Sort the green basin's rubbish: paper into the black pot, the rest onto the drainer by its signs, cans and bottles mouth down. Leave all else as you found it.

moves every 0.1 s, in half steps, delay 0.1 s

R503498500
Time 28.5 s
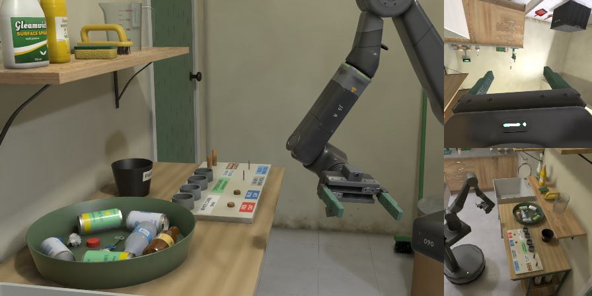C514 R571583472518518403597514521110e587481525

R504492499504496502500
R506484498508488506500
R509476498519478510500
R510474499532468512500
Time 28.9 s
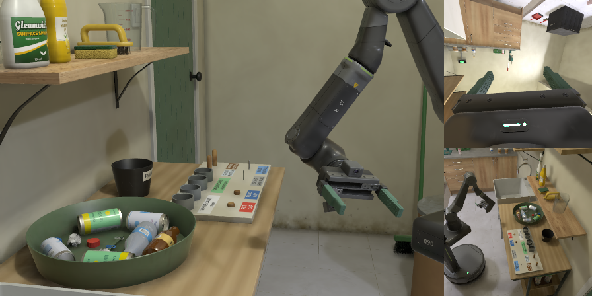C514 R572579472528529408593516534110e592477523

R513476502544462514500
R512478505554460516500
R511478506561462518500
R508476506564466521500
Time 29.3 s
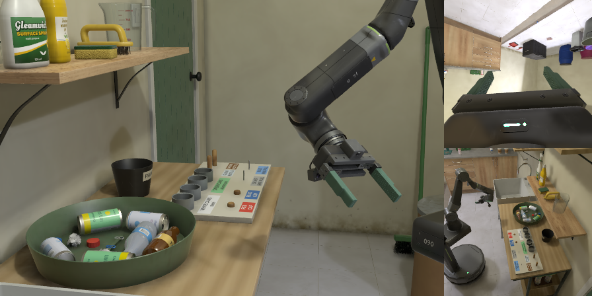C514 R574574473545565439578506563110e609468515

R504476507564472524500
R501474510562476528500
R498472510562478534500
R497470508560482538500
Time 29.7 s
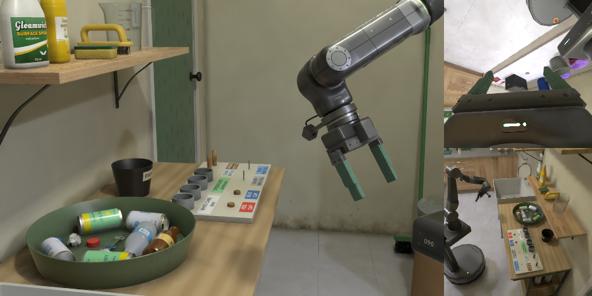C514 R573570474537590477567491574110e625463509

R495468507558484542500
R494466505555486547500
R491462502549486553500
R490460498543484555500
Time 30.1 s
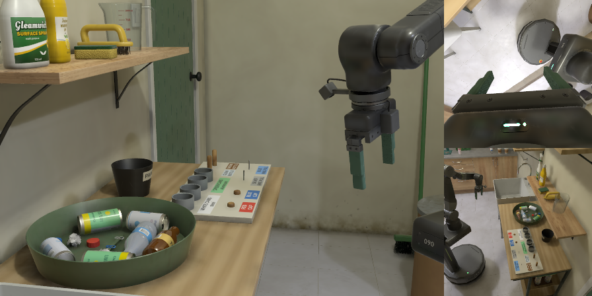C514 R572562475504598518564483575110e637460508

R490460495539484556500
R491462489534482560500
R491464481526478560500
R493468474519476555500
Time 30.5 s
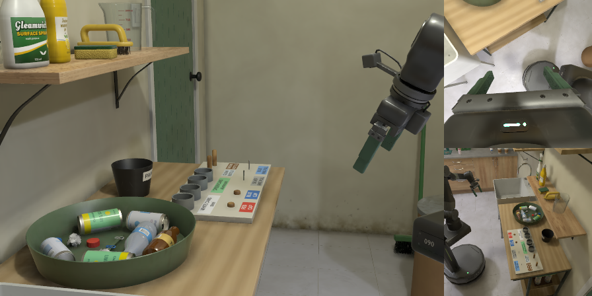C514 R570554472460583539559491580110e645459509

R499474472513478545500
R502480469508482533500
R503486473502488520500
R501494483501492510500
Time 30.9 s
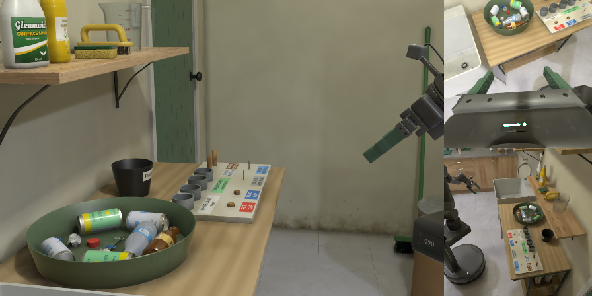C514 R571549465435567536549500587110e647459508

R500498494
hold
hold
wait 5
R500498503 B501500499
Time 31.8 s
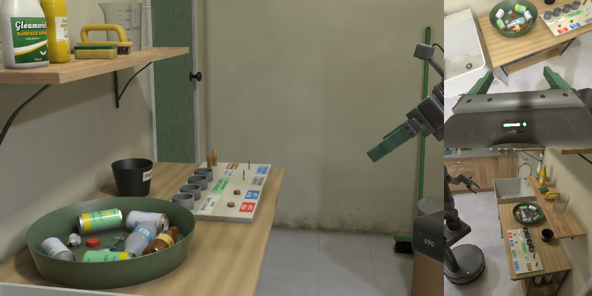C514 R571549464434567536548500588110e647459507

B504500493
B511500482
B518501470
B526501458
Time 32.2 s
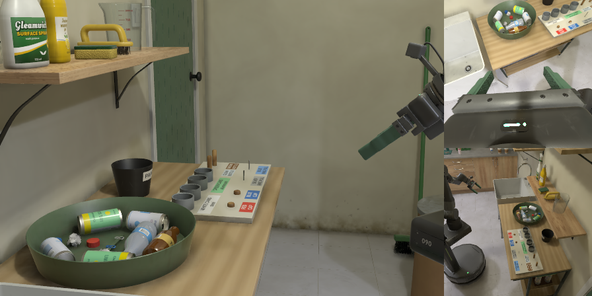C514 R564549467436566539552500585110e643459506

B532500448
B537499439
B541499432
B545499426
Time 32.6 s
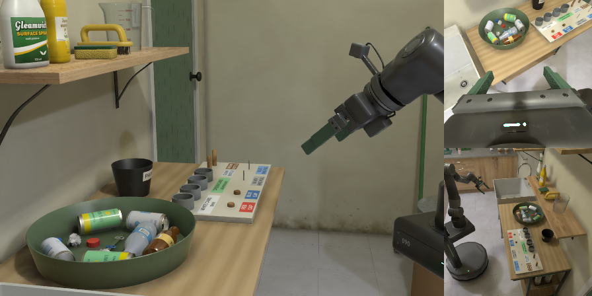C514 R541549479444566549566500575110e625459504

B547499423
B548499421
B548499422
R501500502 B546499424
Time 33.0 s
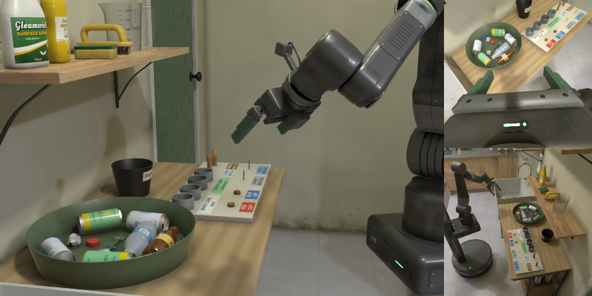C514 R514549500457567561582500558110e602459505

B543499428
B539500434
B535500442
B530500451
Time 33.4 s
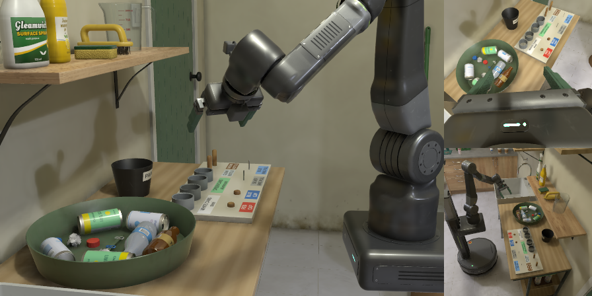C514 R495549523470567568591500541110e582459510

B523500462
B516500474
B508500486
hold
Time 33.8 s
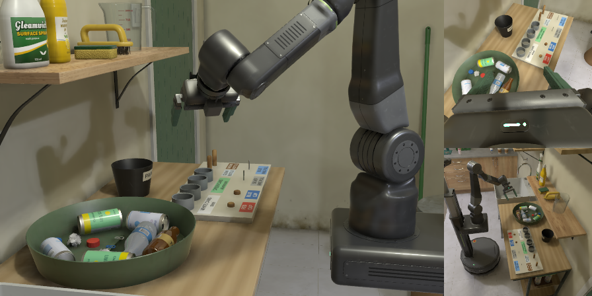C514 R488549534476567571594500533110e574459514

hold
hold
hold
hold
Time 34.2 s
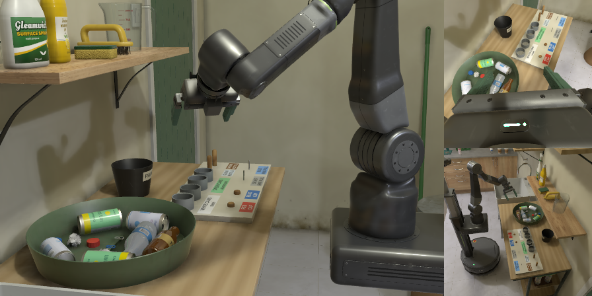C514 R489549534476567571594500533110e574459514

R486502502499500498500
R467506505496502498500
R446520508491498492500
R433532508487490485500
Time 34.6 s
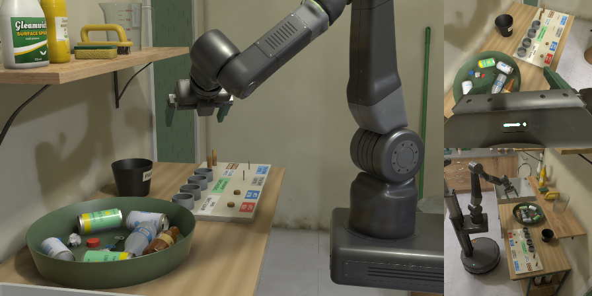C514 R480552535478571567594497534110e569460513

R423546506480480477500
R422556505476470476500
R423564506475464477500
R427568505477460480460
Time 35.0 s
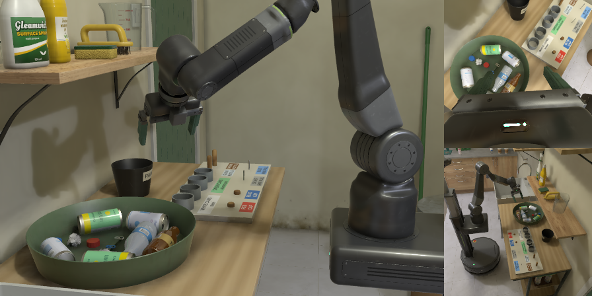C514 R463565536479584549583489555110e554464512

R428570502478458484460
R430570503479456489460
R430570503482456492500
R432572504485456495460
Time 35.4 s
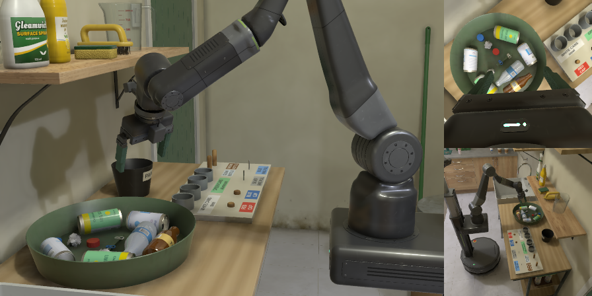C514 R450578537474591532563491577087e539471514

R433574503486456499466
R433574503488454505500
R436574503492454507500
R439576503495456510500
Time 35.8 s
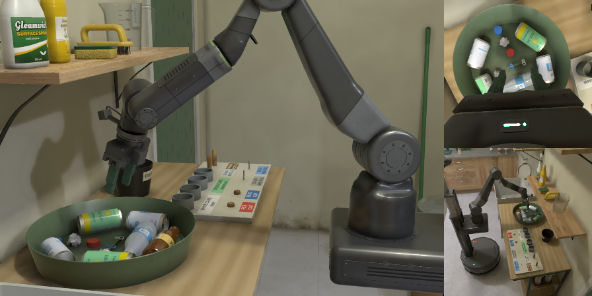C514 R435595537466593514535498594053e524481518

R445578504498462510500
R454578503499468508500
R467568502501478504500
R480556502501488502500
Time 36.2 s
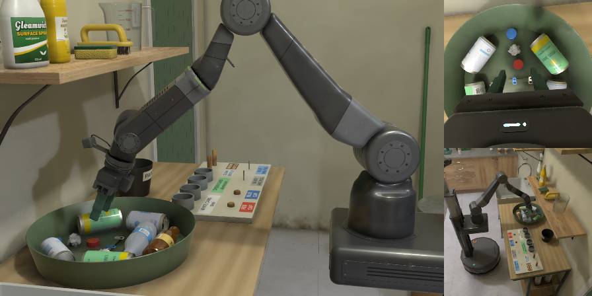C514 R424613538459591505511500599053e512492520

R490536501500494500500
R496520501
R500508500
hold
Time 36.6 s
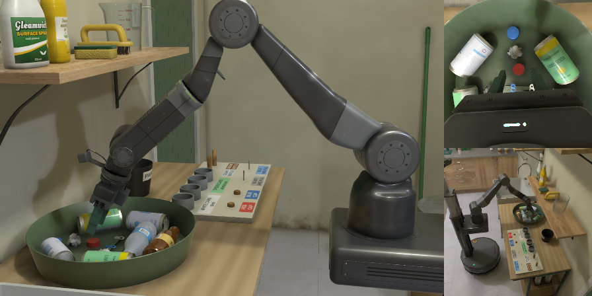C514 R423617538459591504510500600053e508496521

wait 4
R503496500
hold
hold
hold
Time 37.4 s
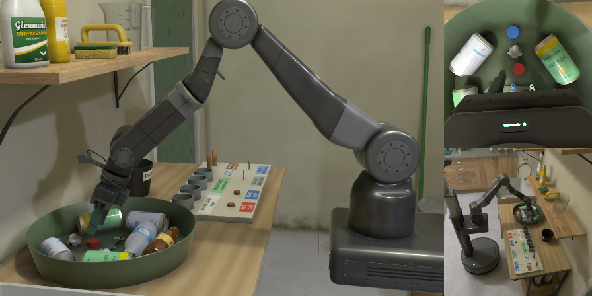C514 R423617538459591504510500600053e509496521

R498508501
R494518502
R493530504
R491536502
R494532502
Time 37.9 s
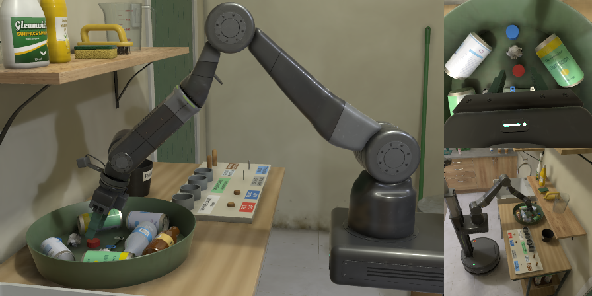C514 R421623539459591504510500600053e505501521

R497520500
R500510500
R500506500
hold
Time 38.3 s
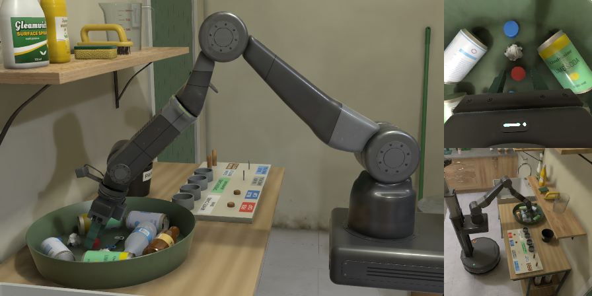C514 R420626539459591504510500600053e503503521

hold
R501498502500500500474
hold
hold
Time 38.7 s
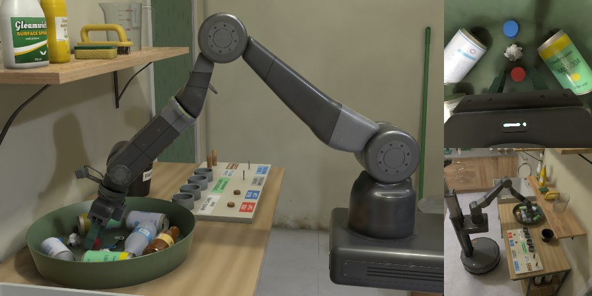C514 R420627539459591504510500600052e503503521

hold
hold
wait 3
R504478499
R507458499
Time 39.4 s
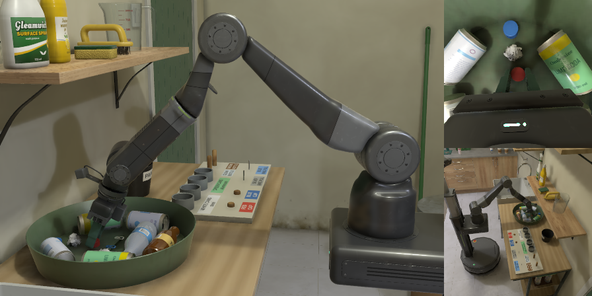C514 R420625539459591504510500600030e504502521

R513444502
R522440510498498501500
R545432530500496503500
R571426547500496503500
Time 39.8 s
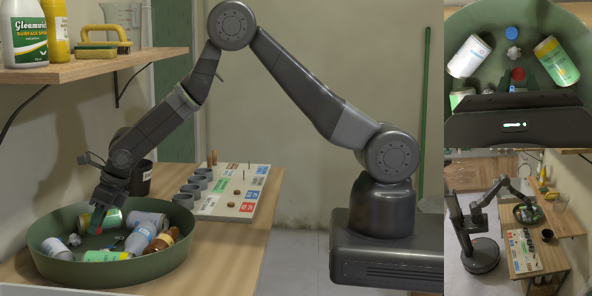C514 R424614540458591503509501600030e512492523

R590434560498494504500
R596448567498494504500
R600464572500494503500
R603474572
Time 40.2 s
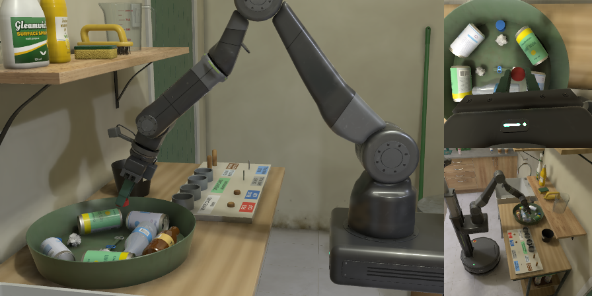C514 R445601555455589501504501600030e528479531

R604484573501500502500
R606492575
R607500576501502502500
R607506576501506502500
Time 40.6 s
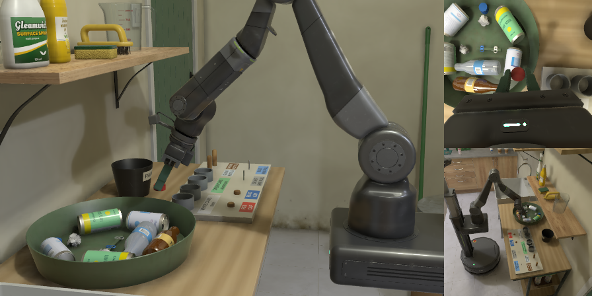C514 R467599571454589501504501600030e540472539

R606514575503508500500
R606518575506510500500
R604526573504512499500
R600534569503512497500
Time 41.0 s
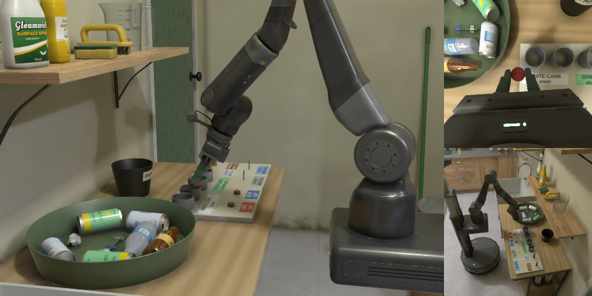C514 R490603587453588507512499599030e548470549

R586544558500512494500
R568550544499512493500
R541548525496508493500
R522540510496504493500
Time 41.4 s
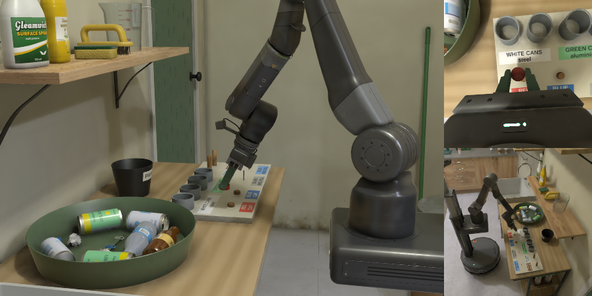C514 R504612597457590509519499598030e548474560

R510526502
R504516499499500498500
R502508499499500498500
hold
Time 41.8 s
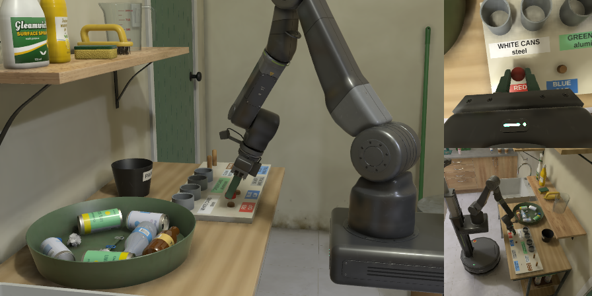C514 R505618598460591508520500598030e545477563

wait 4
R500498497
hold
hold
hold
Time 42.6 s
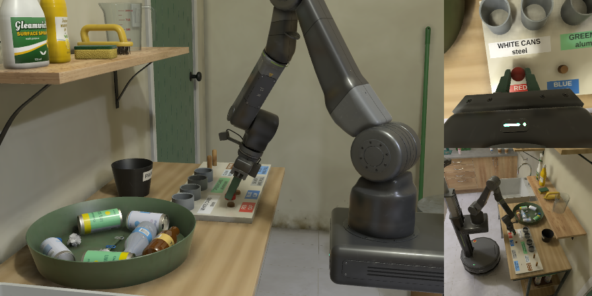C514 R505618597460591508520500598030e545477563

R504502499
R506504500
R504506499
R502508499
R502512499
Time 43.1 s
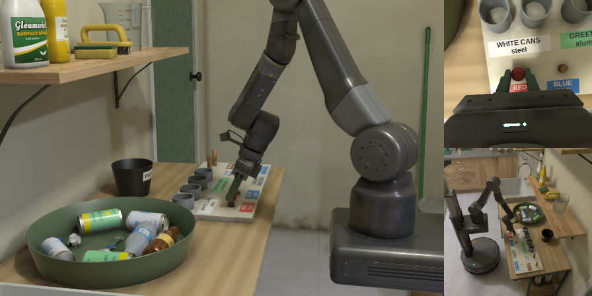C514 R506619598460591508520500598030e544477564

R502514499
R502514499
R499512498
R500510497
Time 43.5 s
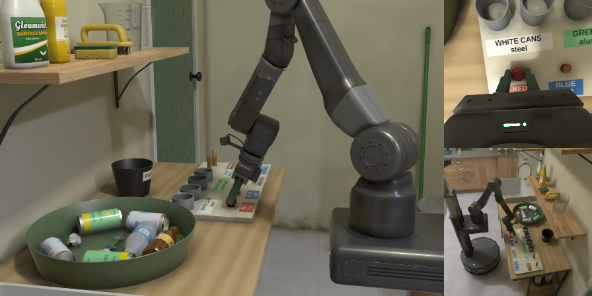C514 R506622598460591508520500598030e543480566

R500506497
R502502499
hold
hold
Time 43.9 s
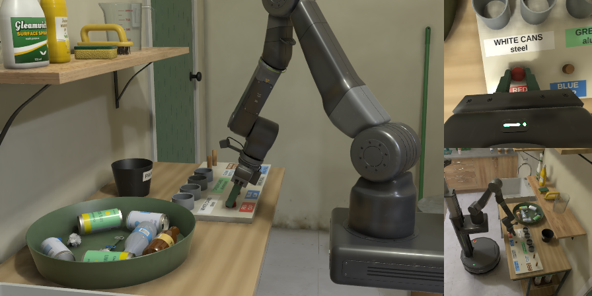C514 R506623598460591508520500598030e542480567

R502498499501500502514
hold
hold
hold
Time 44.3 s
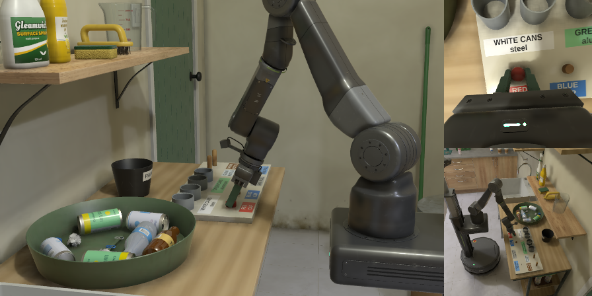C514 R506623598460591508520500598044e542480567

hold
hold
R505482496
R505464496
R503450495501500502500
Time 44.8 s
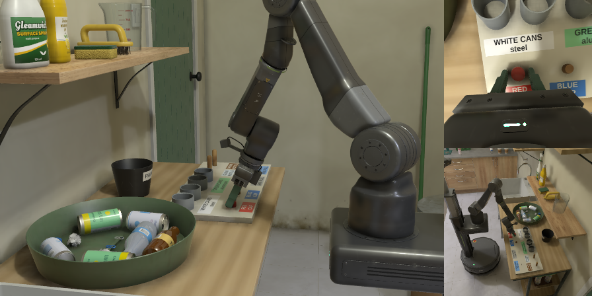C514 R506620598459591508520500598044e544478564

R495444494503498503500
R470432484507490508500
R442426474512480511500
R417428464512474511500
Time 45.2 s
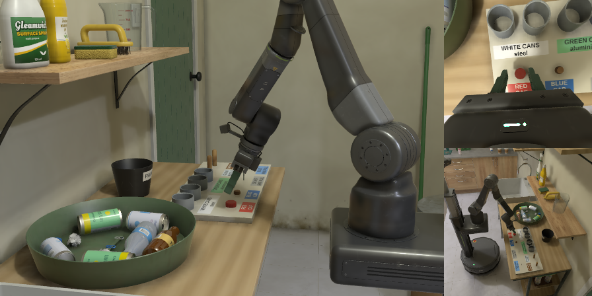C514 R502608595456589509515497599044e551470554

R401438457511470509519
R390454453509468508500
R384468450510468505500
R383480449508470503500
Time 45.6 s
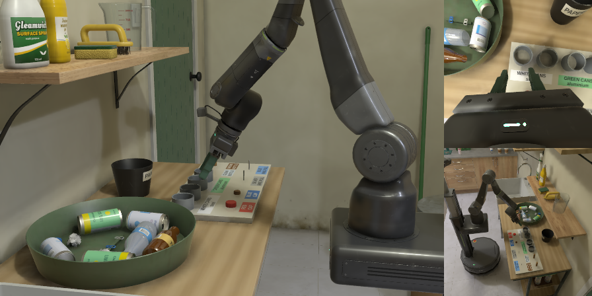C514 R480597586449586506493489599048e547469545

R383488449508470503500
R383500449507472502500
R383508449506474500500
R384518450507476499500
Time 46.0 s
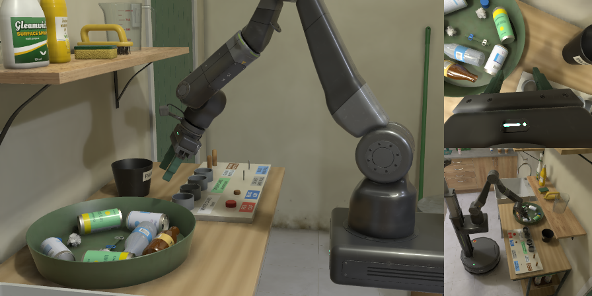C514 R451596574448585499470483594063e534476542

R390526450508478501500
R404536457506482500500
R420542467504486499500
R446540478
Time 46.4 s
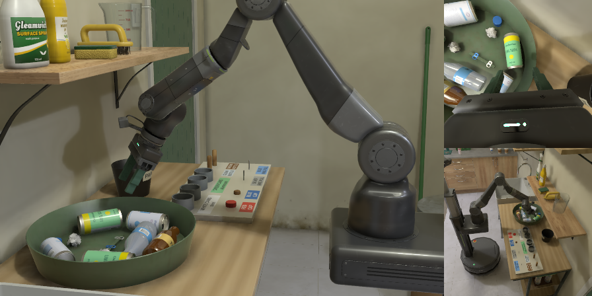C514 R432602566449586496458480589063e519487538

R470532487500496500500
R488522495500498500500
R494514500
R500506500
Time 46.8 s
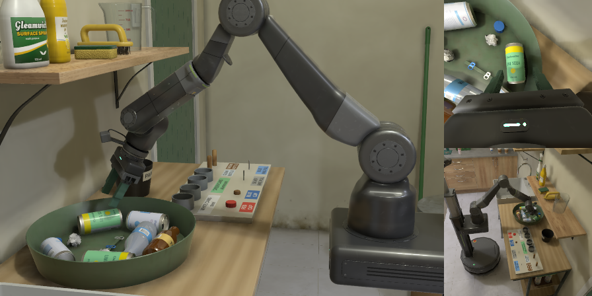C514 R425609563450587495455479587063e514492538

hold
R503498500
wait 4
R501498502
hold
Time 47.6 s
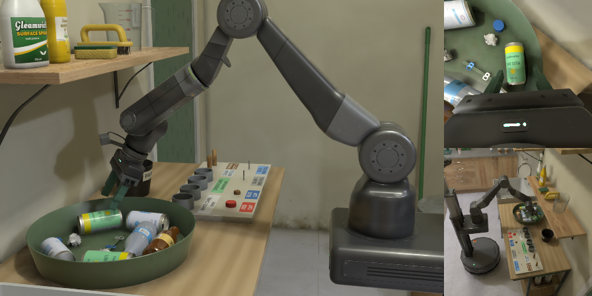C514 R426609564450587495456479587063e514492538

hold
hold
R500510497
R497520497502502499500
